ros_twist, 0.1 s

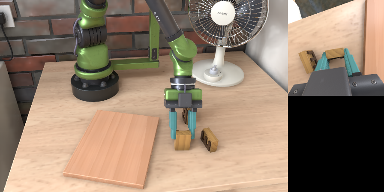R 329 232 42, 47 -6 -88, -13 -99 0, 39. Camera 866 42 538, -82 13 -56, 15 99 1

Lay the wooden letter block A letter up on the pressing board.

twist: {linear: {x: 0.000, y: 0.000, z: 0.040}, angular: {x: 0.00, y: 0.00, z: 0.00}}
gripper: {position: 0.029}
